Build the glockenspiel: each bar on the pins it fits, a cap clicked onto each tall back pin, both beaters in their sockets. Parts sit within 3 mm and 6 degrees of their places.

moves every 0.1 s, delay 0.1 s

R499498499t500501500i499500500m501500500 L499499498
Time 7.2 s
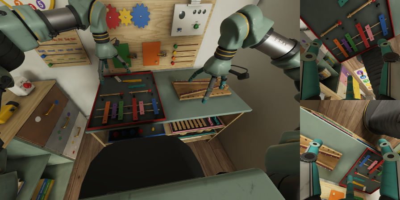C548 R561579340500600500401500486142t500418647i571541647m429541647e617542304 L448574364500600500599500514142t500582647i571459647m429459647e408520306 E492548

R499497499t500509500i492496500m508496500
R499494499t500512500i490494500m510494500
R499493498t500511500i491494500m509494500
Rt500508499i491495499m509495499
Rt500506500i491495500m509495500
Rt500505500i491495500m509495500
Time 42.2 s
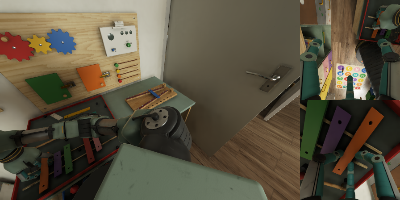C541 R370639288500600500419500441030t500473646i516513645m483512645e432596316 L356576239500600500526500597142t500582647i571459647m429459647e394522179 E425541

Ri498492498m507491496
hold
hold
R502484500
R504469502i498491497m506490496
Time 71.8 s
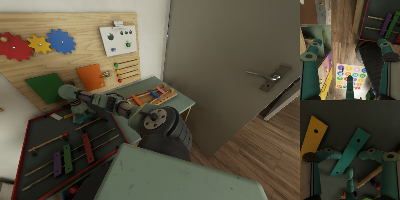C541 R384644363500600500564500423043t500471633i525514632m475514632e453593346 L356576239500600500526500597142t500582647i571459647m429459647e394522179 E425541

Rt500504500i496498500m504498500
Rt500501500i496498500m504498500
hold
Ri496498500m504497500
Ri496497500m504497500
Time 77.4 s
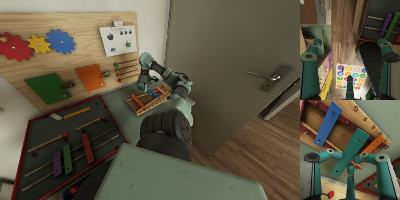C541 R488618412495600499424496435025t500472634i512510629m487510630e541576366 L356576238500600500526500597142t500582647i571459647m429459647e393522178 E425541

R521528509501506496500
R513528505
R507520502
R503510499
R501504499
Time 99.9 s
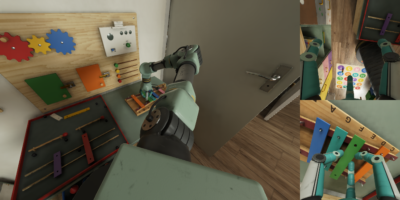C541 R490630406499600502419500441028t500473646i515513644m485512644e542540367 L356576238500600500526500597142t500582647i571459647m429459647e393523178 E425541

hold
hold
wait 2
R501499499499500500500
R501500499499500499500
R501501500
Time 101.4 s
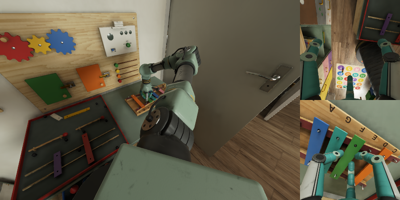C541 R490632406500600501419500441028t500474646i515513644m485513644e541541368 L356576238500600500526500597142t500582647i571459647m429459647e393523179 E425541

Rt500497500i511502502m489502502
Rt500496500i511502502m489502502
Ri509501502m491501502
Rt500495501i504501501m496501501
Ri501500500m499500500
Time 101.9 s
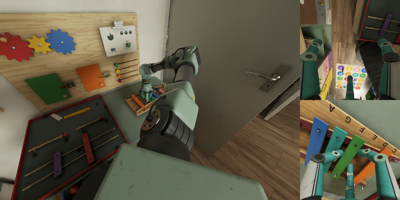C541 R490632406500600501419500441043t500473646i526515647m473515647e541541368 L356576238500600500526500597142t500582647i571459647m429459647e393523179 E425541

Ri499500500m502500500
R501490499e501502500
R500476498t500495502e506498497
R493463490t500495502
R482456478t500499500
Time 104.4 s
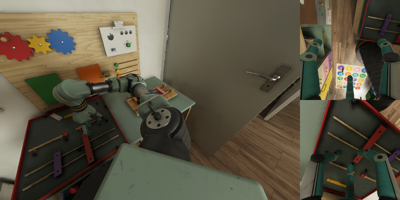C541 R417617323500600500420500440043t500470647i526515647m475515647e468575364 L356576239500600500526500597142t500582647i571459647m429459647e394522179 E425541

R453499444500500500500e437504459
R453499444e440503455
R453498445e444502452
R453498445e448503449
R457504450
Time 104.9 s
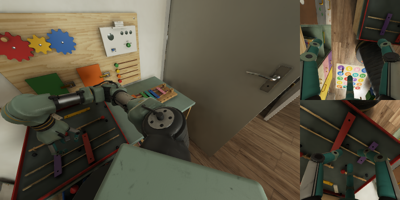C541 R397617301501600500420501440043t500470647i526515647m475515647e444576346 L356577239500600500526500597142t500582647i571459647m429459647e394522179 E425541

R464512458
R476517472
R488517485
R497512495
R501507499
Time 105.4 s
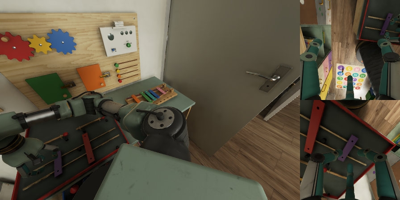C541 R385622288501600501420501440043t500470647i526515647m475515647e435580334 L356576239500600500526500597142t500582647i571459647m429459647e394522179 E425541

R501502500
hold
hold
R501499499
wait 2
R502499500
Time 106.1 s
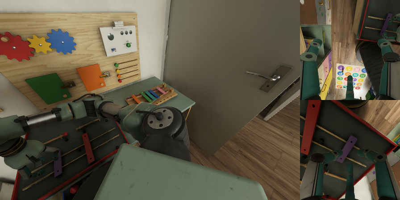C541 R385624287500600500420500440043t500470647i526515647m475515647e436581333 L356576239500600500526500597142t500582647i571459647m429459647e394522179 E425541

hold
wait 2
R501501500
R501512500
R501525499
R501536499e508535489
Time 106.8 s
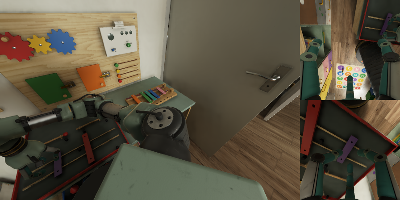C541 R386626287500600500420500440043t500470647i526515647m475515647e436584333 L356576239500600500526500597142t500582647i571459647m429459647e394522179 E425541

R501539499e510538487
R502532499
R502520499
R501509499
hold
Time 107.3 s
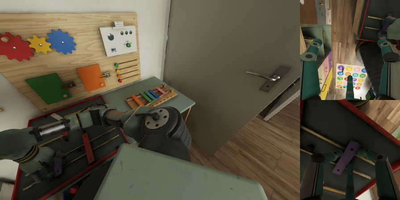C541 R386639287500600500420500440043t500470647i526515647m475515647e440595330 L356577239500600500526500597142t500582647i571459647m429459647e394522179 E425541

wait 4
R501498500
hold
hold
R501498500t500505500i496497500m505497500
hold
Rt500505500i496497500m505497500
R501498500t500499500i500500499m505496500
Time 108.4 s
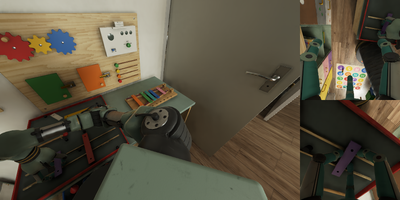C541 R386640287500600500420500440038t500473647i523514647m478514647e440595330 L356577239500600500526500597142t500582647i571459647m429459647e394522179 E425541

Rm505496499
Rm506495499
Rt500503499i500499500m502498499
Rt500508498i495497499m505496498
Rt500512496i490494496m508494495
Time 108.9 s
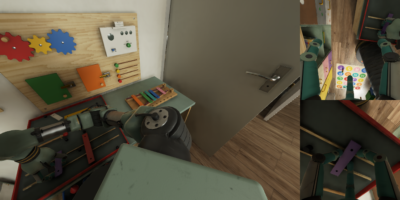C541 R386640287500600500420500440035t500471647i523514646m482512647e440595330 L356577239500600500526500597142t500582647i571459647m429459647e394522179 E425541

Rt500513495i488492495m511492494
Ri491493496m510491494
Rt500512496i494493498m508490496
Ri495493498m505489496
hold
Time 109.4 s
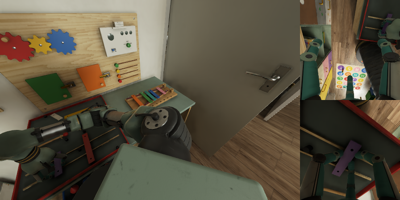C541 R386640287500600500420500440028t500473647i517512645m487512645e440595330 L356577239500600500526500597142t500582647i571459647m429459647e394522179 E425541

hold
R501485501i496493497m504489496
R503469503
R509451509i497493497m503488496
R517444516499500501500i493495497m508492495e501459528
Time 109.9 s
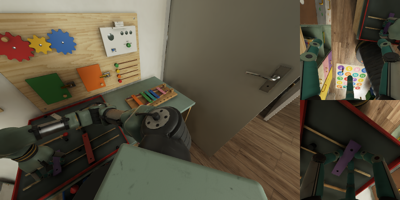C541 R386632288500600500420500440028t500472647i517511644m486511645e438589333 L356577239500600500526500597142t500582647i571459647m429459647e394522179 E425541

R527449527496500504500e519471540
R536461536492500507500e538489548
R544476544490500510500i497494498e558507554
R549488550489500511500i497495498e572517553
R552495553489500512500e582522548
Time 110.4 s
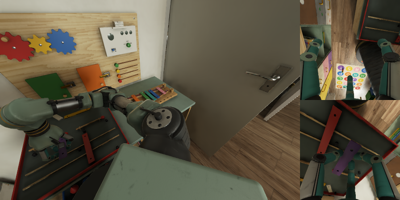C541 R400617302490599490421486441025t500472647i514511644m489511644e454583353 L356576239500600500526500597142t500582647i571459647m429459647e394522179 E425541

R552498554490500511500e588520542
R552499554490500511500e593515535
R552499552491500510500e595509528
R549499549491500510500e594496523
R545499545492500509500e589485518
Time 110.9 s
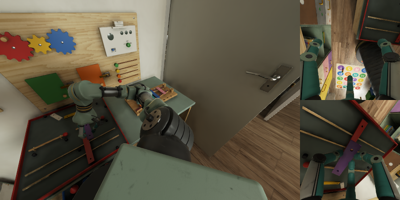C541 R420617324475594476424465445025t500472647i514511644m489511644e493589367 L356576239500600500526500597142t500582647i571459647m429459647e394522179 E425541

R539498540493500508500e580476513
R533498535494500507500e567475507
R529498530495500506500e554482501
R526499527496500505500e545495496
R528499527496500505500e540512489
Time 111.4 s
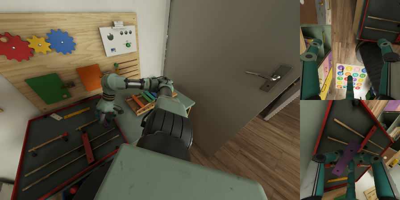C541 R433617338465588467428453449025t500472647i514511644m489511644e521581371 L356576238500600500526500597142t500582647i571459647m429459647e394522179 E425541

R532499532495500506500e540525483
R536499536494500506500
R542499542497500503500
R546498546502500499500
R549498549506500494500
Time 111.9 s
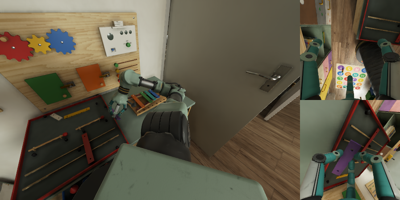C541 R447617354460584463431446452025t500472647i514511644m489511644e537589363 L356576238500600500526500597142t500582647i571459647m429459647e393522179 E425541

R550498551508500491500
R550498551509500490500i497494498m504491497
R550497552509500490500
R550497552510500490500
R551498552510500489500e509490499
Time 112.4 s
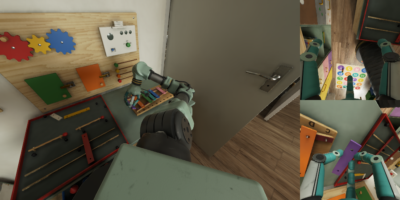C541 R468617375471592473426460446025t500472647i514511644m489511645e545584362 L356576238500600500526500597142t500582647i571459647m429459647e393522179 E425541

R550498552510501489500
R550498552509501489500
R550498552509501490500
R551498552509500490500
R551498551510500490500
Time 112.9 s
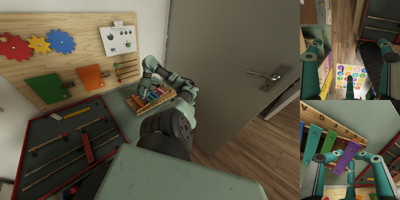C541 R489617397483597484421477443025t500472647i514511644m489511645e548581361 L356576238500600500526500597142t500582647i571459647m429459647e393522179 E425541

R550498551510500490500
R549499550510500489500
R547500549511500488500
R540509542509500490500e490500505
R532521533e490508502
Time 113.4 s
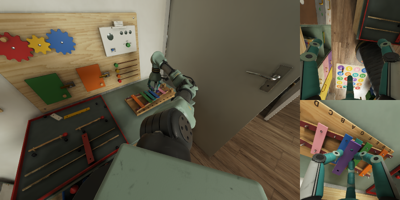C541 R508618418497600497419496441025t500472647i514511644m489511645e546580363 L356576238500600500526500597142t500582647i571459647m429459647e393522178 E425541

R521526521
R511523510
R504514503
R501506500
R501501499
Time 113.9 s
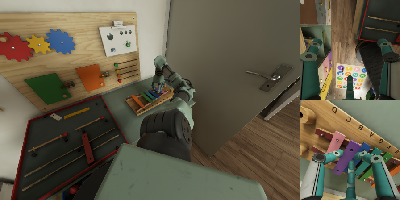C541 R514627424500600499419500441025t500472647i514511644m489511645e544583362 L356576238500600500526500597142t500582647i571459647m429459647e393522178 E425541

hold
R500499498i498494498m504490496
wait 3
R501498499
hold
R501499499503500500500
R501500498505501500500
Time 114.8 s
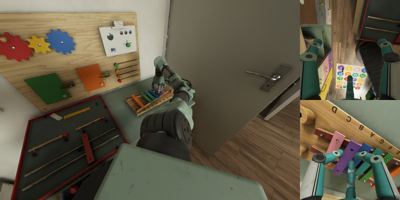C541 R514627424500600500419500441025t500472647i514511644m489511645e544584362 L356576238500600500526500597142t500582647i571459647m429459647e393522178 E425541

R501502498506501501500
R501504498
R501505498503500500500
R500506498
R500505499
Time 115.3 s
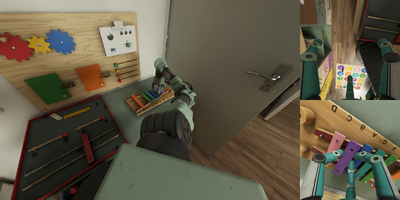C541 R514629424500600506419503442025t500472647i514511644m489511645e546588360 L356576238500600500526500597142t500582647i571459647m429459647e393522178 E425541

R500505499
R501503499
hold
hold
hold
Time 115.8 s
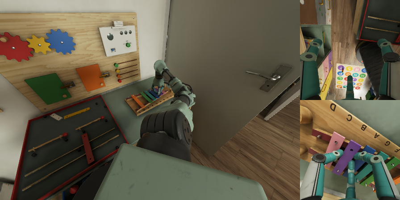C541 R514631424500600506419504441025t500472647i513511643m489511645e545589360 L356576238500600500526500597142t500582647i571459647m429459647e393522179 E425541

hold
hold
R500499498
hold
hold
R501499498
Ri497495498m506492496
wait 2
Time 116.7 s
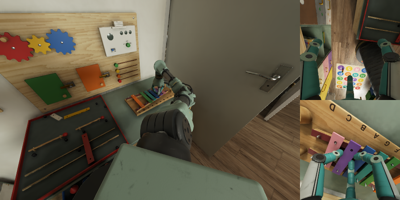C541 R514632424500600506419503441025t500472647i513511643m489511644e546589359 L356576238500600500526500597142t500582647i571459647m429459647e393523179 E425541

Rt500512495i498495498m506493496
Rt500508497i502497500m500496498
Rt500502498i508501502m492501501
Rt500498499i512503503m486504502
Ri513504504m485504503
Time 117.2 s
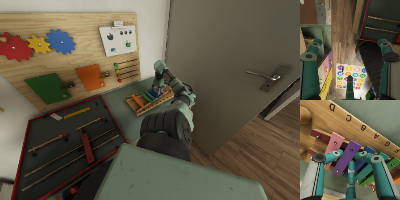C541 R514632424500600506419504441028t500472647i515512644m487512644e546589359 L356576238500600500526500597142t500582647i571459647m429459647e393522178 E425541

Rt500498500i513504503m485504502
Ri511505503m486505502
R500499498i510505502m490504502
R500497498t500499501i508506502m493504502
R500487498i508506502m495504502
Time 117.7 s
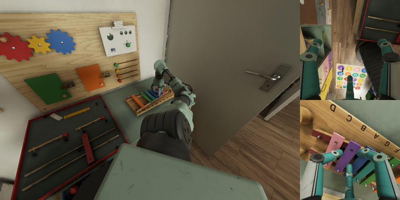C541 R514631424500600506419504441044t500470646i526512646m471513646e546589359 L356576238500600500526500597142t500582647i571459647m429459647e393523179 E425541

R499477498i501504501m500503500
R499467498t500504499i493499499m508499498
R500466498t500501499i497500499m505499499
R501475499i498499500m503499500
Rt500498500
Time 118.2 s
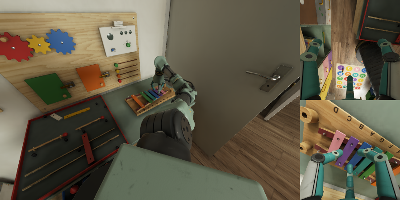C541 R514622424500600506419504441042t500472646i525514646m474515646e547583361 L356576238500600500526500597142t500582647i571459647m429459647e393523179 E425541

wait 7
R501498499
hold
hold
R501497498 L501498499
R501493498e498495501 L501494499e500496503
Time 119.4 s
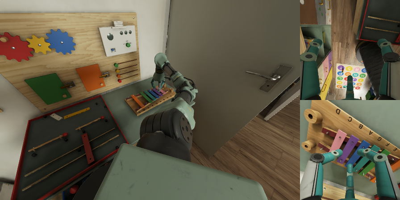C541 R514620424500600506419504442044t500470646i526515647m473515647e547582361 L356576238500600500526500597142t500582647i571459647m429459647e393522178 E425541

R501487498e498490501 L501488499e500490503
R500484499e497486501 L501485499e500487503
R500487499 L501488498
hold
hold
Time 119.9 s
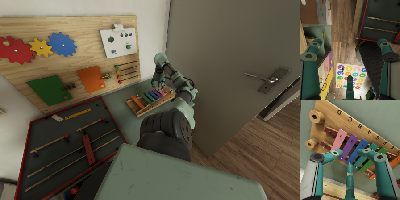C541 R513620424500600506419504441044t500470646i526515647m473515647e547582362 L356576238500600500526500597142t500582647i571459647m429459647e393522179 E425541

hold
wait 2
B502500506
B507499519
B514499536
R498499499500500500500 B520498551
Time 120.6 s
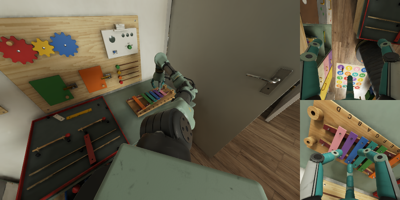C541 R513620424499600506419503441044t500470646i526515647m473515647e543582363 L355576238500600500526500597142t500582647i571459647m429459647e392522177 E425541

B525498563
B528498572
B529498576
B529498576
B527498571
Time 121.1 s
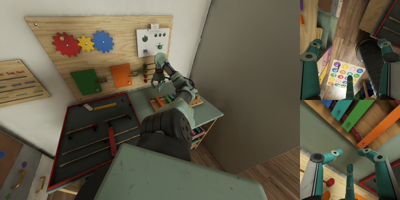C541 R513620424500600506419503441044t500470646i526515647m473515647e542582363 L356576238500600500526500597142t500582647i571459647m429459647e394522176 E425541

R502498498 B524499563
B519499551
B514499537
B508499520
hold
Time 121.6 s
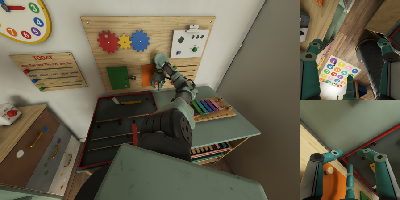C541 R514620424500600506419504441044t500470646i526515647m473515647e547582362 L356576238500600500526500597142t500582647i571459647m429459647e394522178 E425541

hold
hold
hold
hold
R500498499t500499501i501501500
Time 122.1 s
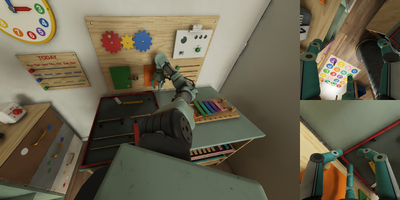C541 R513620424500600506419503442044t500470646i526515647m473515647e547582362 L356576238500600500526500597142t500582647i571459647m429459647e393522178 E425541

Rt500491503i508505502m493504502 L501498499
Rt500476505i520512503m479512504
Rt500458502i535520502m464521502
Rt500459498i535520499m463522498
Rt500473496m474515496
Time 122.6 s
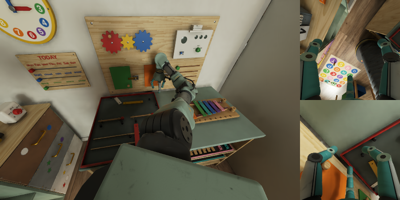C541 R514620424500600506419503442102t500439651i550529651m449529651e547582361 L356576238500600500526500597142t500582647i571459647m429459647e393522179 E425541

Rt500487497i515509496m486508496
Rt500494498
hold
Rt500497499
hold
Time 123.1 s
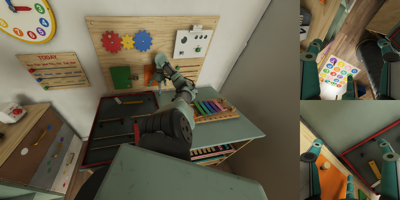C541 R514620424500600506419503442142t500418647i570541647m429541647e547582361 L356576238500600500526500597142t500582647i571459647m429459647e393522179 E425541

Rt500501500e495505501
Re491510501
Re487514501
Re487513501
hold
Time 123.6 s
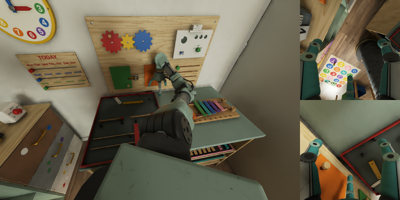C541 R514620424500600506419503441142t500419647i571541647m429541647e544586361 L356576238500600500526500597142t500582647i571459647m429459647e393522179 E425541

hold
hold
hold
R489499494500496502500t500505500i496497500m504498500e500498501
R475501489499492505500t500512500i490494500m510494500e503494501
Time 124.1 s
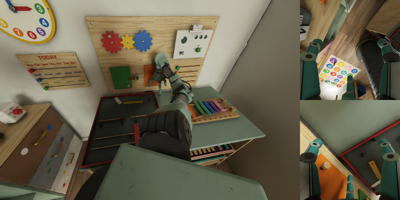C541 R513620423499600506419503441142t500419647i570541647m430540647e543587361 L356576238500600500526500597142t500582647i571459647m429459647e393522179 E425541

R458502483498487508500t500512500i490494500m510494500e501493502
R447503479497483510500t500510500i491495500m509495500
R440504477497481511500t500506500i491495500m509495500
R438504476497480512500t500505500i491495500m510495500
R438504477497480512500t500505500i491495500m509495500
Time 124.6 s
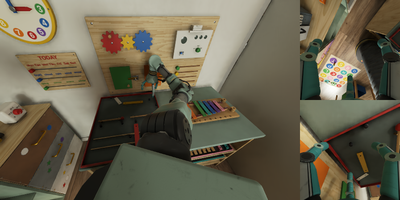C541 R492622416486599501435491425112t500435647i555532647m445532647e541586363 L356576238500600500526500597142t500582647i571459647m429459647e393522179 E425541

R440503479497480513500t500506500i491495500m509495500
R441502481497480513500t500507500i491495500m509494500
R443502484497481512500t500508500i491495500m510494500e470506508
R444501486498488507500t500508500i490494499m510494499e468500510
R445500487499497502500t500508500i490494495m510494494e467493512
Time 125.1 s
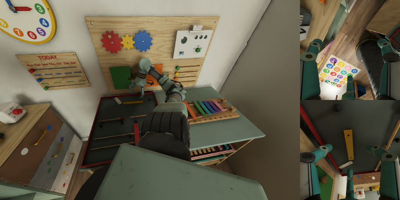C541 R467624408472595490460479411085t500445647i542524647m459524647e531588366 L356576238500600500526500597142t500582647i571459647m429459647e393522178 E425541

R447499489500506495500t500508500i490494491m510494490e463488513
R449498491501513491500t500508500i489494487m510494487e456490512
R451498493501516489500t500511494i496498494m504498494e450492510
R453497494502518488500t500512490i496498494m503498495e445492508
R454497496502518488500t500512488e441493505
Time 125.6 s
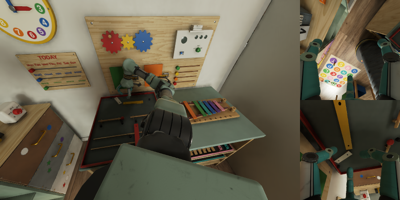C541 R446624405482598494445485418056t500460642i529517635m471517635e514583370 L356576238500600500526500597142t500582647i571459647m429459647e394522178 E425541

R454496498502519487500t500508494i497498498m503498498
R457499501502518488500t500504502i495497497m506497497
R461502504502517488500t500499500i500500499m500500499
R468509508502513491500t500501497m499501500
R476517513t500500496
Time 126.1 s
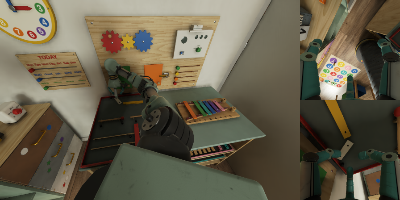C541 R430626406498600499425498434046t500467636i526515632m474515632e488582369 L356576238500600500526500597142t500582647i571459647m429459647e394522178 E425541

R485519514t500501497
R493515511t500500498
R498508506
R500503502
hold
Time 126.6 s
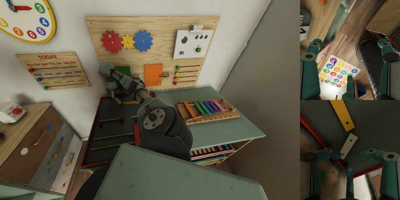C541 R426632411500600500423500436048t500468633i527516632m473516633e479582366 L356576238500600500526500597142t500582647i571459647m429459647e394522178 E425541

hold
hold
R502512499
R502525500
R502538500
R502539500
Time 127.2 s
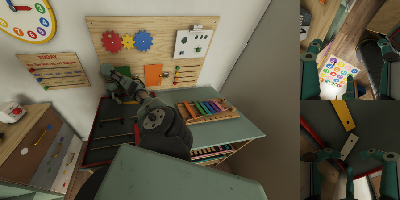C541 R425637411500600500423500436048t500468633i527516632m473516633e479585365 L356576238500600500526500597142t500582647i571459647m429459647e394522178 E425541

R502531500
R501520499
hold
R501502498
Rt500500501
